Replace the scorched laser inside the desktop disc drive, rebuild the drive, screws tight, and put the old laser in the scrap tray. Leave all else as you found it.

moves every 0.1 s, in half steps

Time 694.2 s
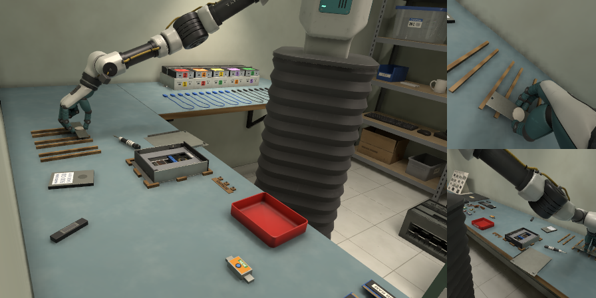C523 R389599502507600504417509445026t515527624i524568626m506568625r490542556l478542551e476517539

hold
hold
Ri499494498m500495499r500501499
hold
hold
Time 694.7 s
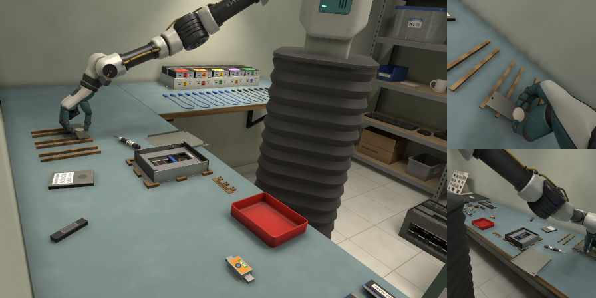C523 R389600502507600504417508445026t515527624i524567625m506568626r490543556l478542551e476517538

R508492499
R510492500
hold
hold
hold
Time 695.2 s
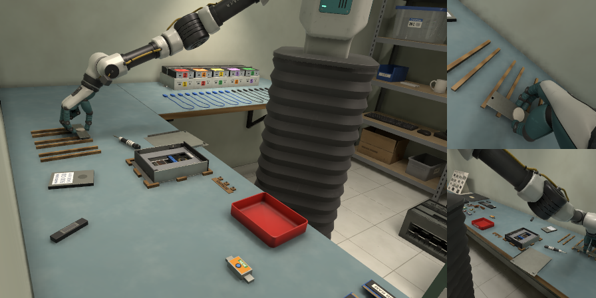C523 R390599502507600505417508445026t515527624i524567625m506568626r490543556l478542551e476517540

R506498499
R506502499
R506502499
hold
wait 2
Rt500505499i499497499m500497499
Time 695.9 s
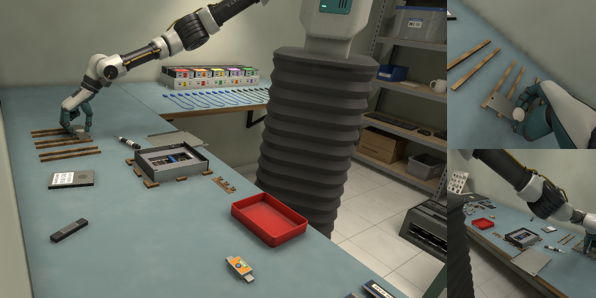C523 R390600502507600505417508445027t515526624i524568625m506568626r490543556l478542551e476517538

Rt500499500i500499500m500499500
Rt500498500i500502500m500502500
Rt500496500i500504500m500505500
Ri500504500
Ri500502500
Ri500501500r500498504l501498503
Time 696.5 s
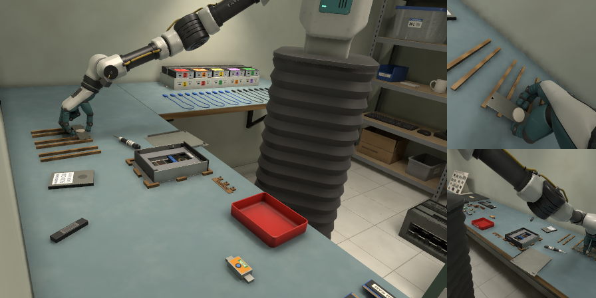C523 R390601502507600505417508445036t515522624i524572625m506573626r490543556l478542551e476518538

Rr500499503l500499503
Rt500499500r500498506l501498505
Rl500499503
hold
Rr500500502l500500502
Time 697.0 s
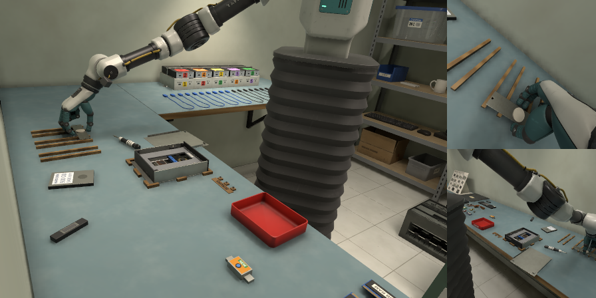C523 R390601502507600505417508445037t515521624i524572625m506573626r490540562l478540556e476518538

Rr500500502
R504474501t500502500m500498499r500500503l501499503
R504436501t501507499i500498500m500496499r500500501l501500501
R508410499499498502500t500502500i500500501m500498499r500500502l500500501
R538428483496484502500t500505499i500498500m500497499r499500500
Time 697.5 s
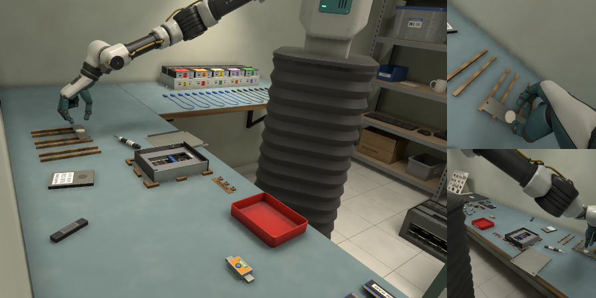C523 R390588502506600504418507443031t515525624i524572626m506570625r490540565l479539559e474511550

R570460462492466501500t500498501i500499500m500501501r500500501l500500501
R595484446487454500500m500501501
R605492439484450501500
R609496437483448502500t500499500
R608496435483446502500
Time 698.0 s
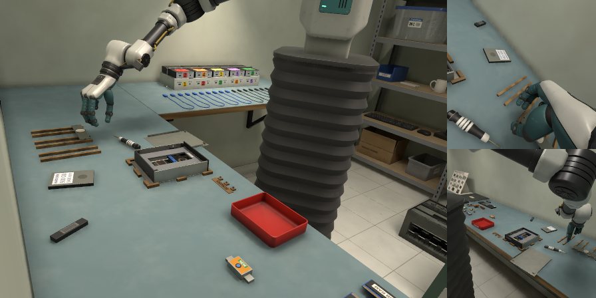C523 R415586487504600495449498414032t515523625i524570625m506570625r490540566l479539560e471496562

R608494436483446502500
R608494436485446504500
R605494436485446504500
R606494434483446502500
R606494431483446502500
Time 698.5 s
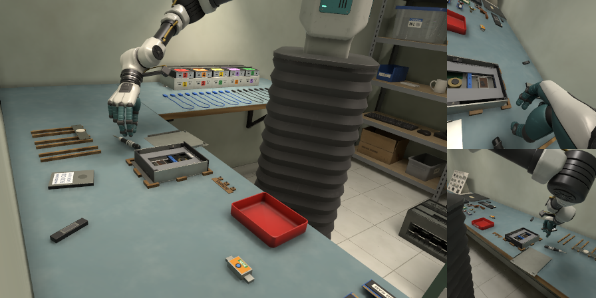C523 R443585471507598484495484401033t515523624i524570625m506570625r490540566l479539560e471497562

R606496431483446502500
R606496431483446502500
R606496431485446504500
R604496433485446504500
R600496435486446502500
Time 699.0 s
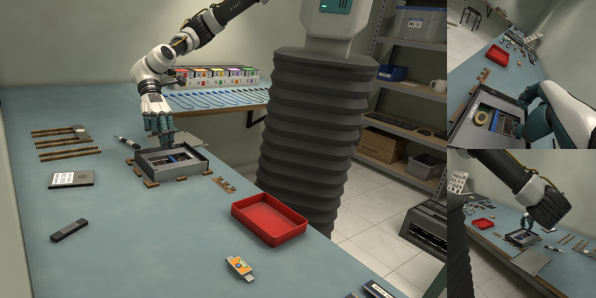C523 R470585453514596475543472414033t515523624i524570625m506570625r490540566l479539560e481518555

R568498456490464500500
R529498481496486499500
hold
hold
hold
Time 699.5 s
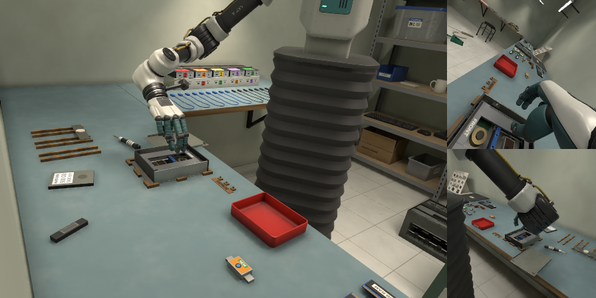C523 R476585449517595474552469421033t515523624i524570625m506570625r490540566l479539560e485525549

hold
hold
R498500499
hold
hold
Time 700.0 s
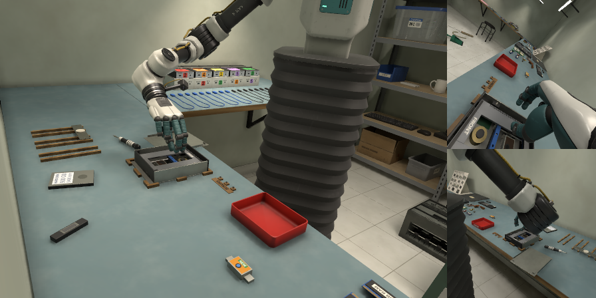C523 R476586449517595474552469420033t515523624i524570625m506570625r490540566l479539560e485525549

hold
R503534500
R502566501
R503560500
R501528498
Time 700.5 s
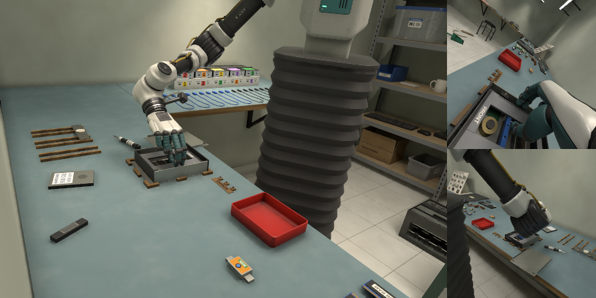C523 R476596449518595474552469420033t515523624i524570625m506570625r490540566l479539560e490531545

R501508498
hold
hold
Rt500505500i500495500m500495500
hold
Rt500505500i500495500m500494500
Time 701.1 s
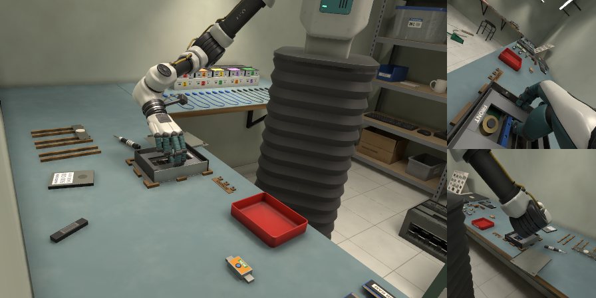C523 R476597449517595474552469421026t515527624i524567625m506569626r490540566l479539560e491531544

Rt500505500i500495500m500494500
Rt500499500i500495500m500494499
Rt500501500i500499500m500497499
Rt500506498i500497499m500496498r500500499l500500499
Rt501511497i499495498m499494497r500500497l501500497
Rt501511497m499493497
Rr500500497l501501497
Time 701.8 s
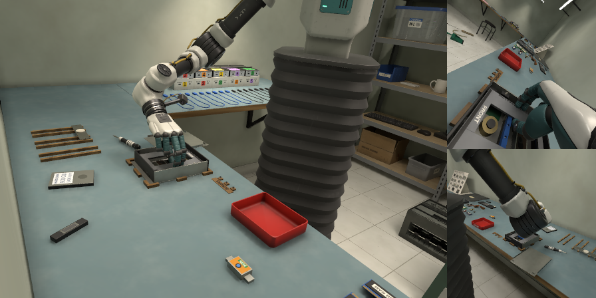C523 R476597449518595474552468421023t515529624i524565626m506568626r490540563l479539557e490531544

Rr500500497l501500498
Rr500500497l500500498
Rr500500497l500500498
hold
R502498501r500501497l500501498
R502496501
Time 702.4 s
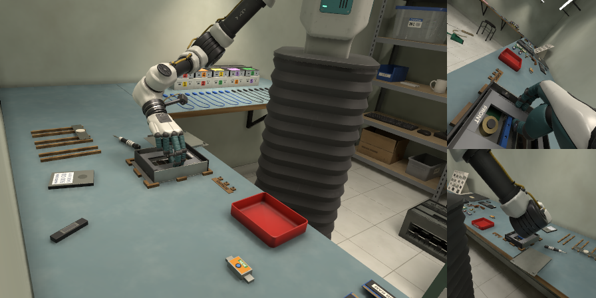C523 R476597449517595474552469421023t515529624i523565626m506568626r491541558l479540553e490531544

R500492500
R500488500r499501499l500501498
R502484501
R503482500
R503478500r500501499
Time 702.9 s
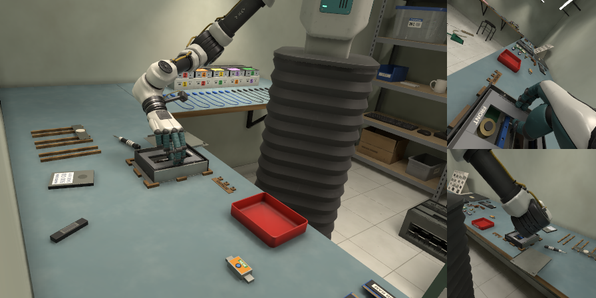C523 R476594449517595474552469420023t515529624i523565626m506567626r490542557l478541551e489530545

R503474500
R503470500
R502470501
R502478501
hold
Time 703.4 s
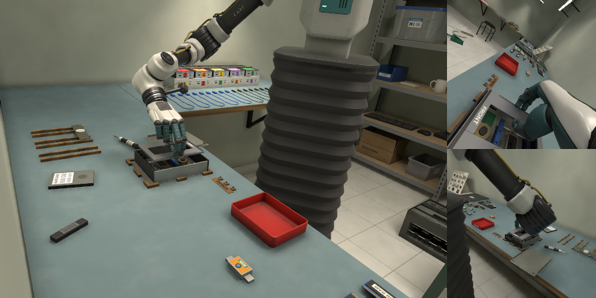C523 R476588450517595474552469420023t515529624i523565626m506567626r490542556l478542551e486527548

hold
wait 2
R501484498
R496474499502504501500
R458476503511518508500
R417486508520534513500
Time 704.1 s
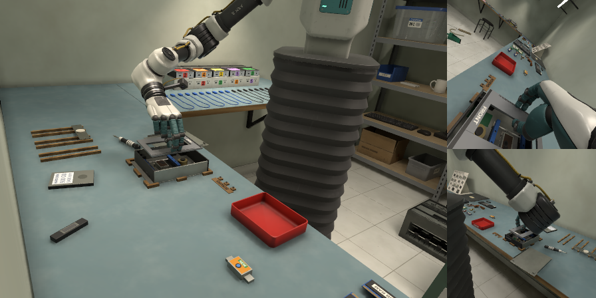C523 R472585450514596476548472417023t515529624i523565626m506567626r490542556l478542551e484524549

R397492511524544515500
R396496512519548514500
R396496515515552514500
R402498517512554511500
R404498518510554510500
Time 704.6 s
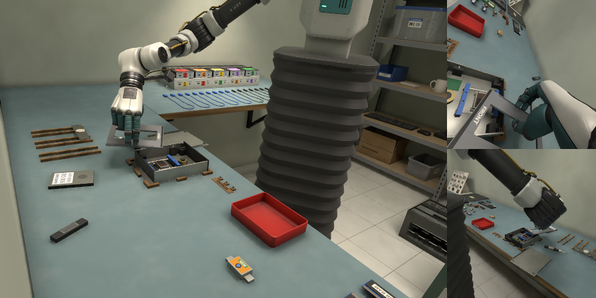C523 R444584454496599490509491401023t515529624i523565626m506567626r490542556l478542551e481520550

R406498520506554509500
R409498522501554508500
R415498521497554508500
R418496519492554507500
R424498518490552507500
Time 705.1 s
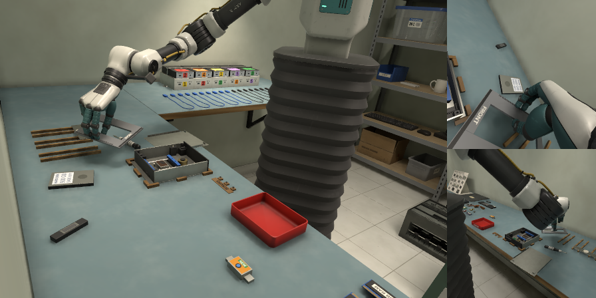C523 R420584459487599494462490408023t515529624i523565626m506567626r490542556l478542551e482522547

R430498518488550506500
R434498516485548506500
R439500515484546505500
R446500512484542505500
R453500510482538504500
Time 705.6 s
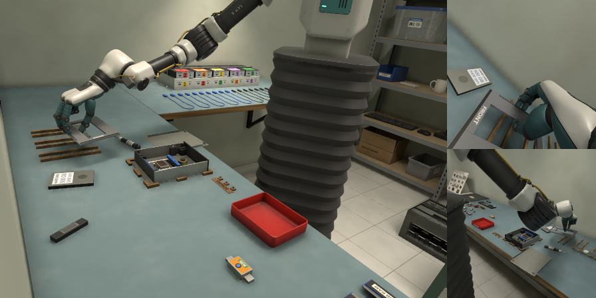C523 R402584463480597488429477433023t515529624i523565626m506567626r490542556l478542551e484526542

R461508506483532502500
R478542503489520502500
R494574501496508502500
R504570501
R506540499
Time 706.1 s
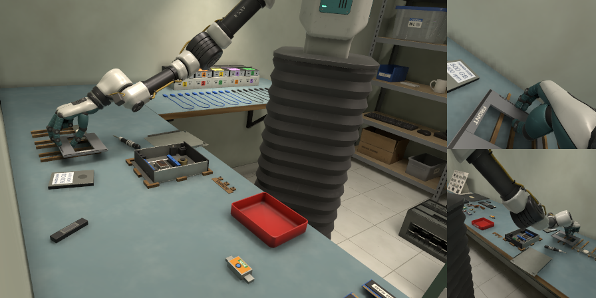C523 R396597464477596483420471447023t515529624i523565625m506567626r490542556l478542551e489531529

R504512501
R504502501
hold
hold
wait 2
R504492501
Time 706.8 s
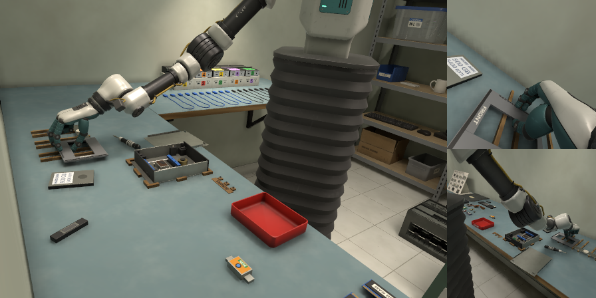C523 R396599464476596483420471447023t515529624i523565625m506567626r490542556l478542551e489531526

hold
hold
hold
R506500502
R507502500
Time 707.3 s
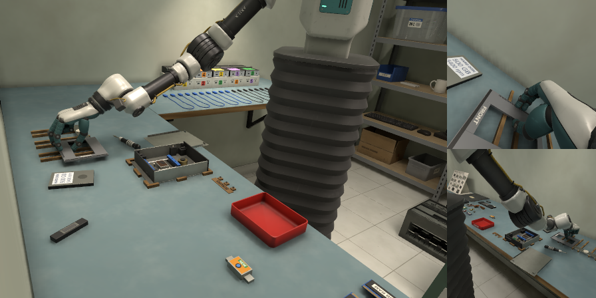C523 R396599464476596483420471447023t515529624i523565625m506567626r490542556l478542551e489531527

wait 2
R504496501
hold
Rt501508498i500496499m500495498
Rt500503500i500499500m500498500
Rt500499500i500501500m500501500
Rt500497500i500503500m500503500
hold
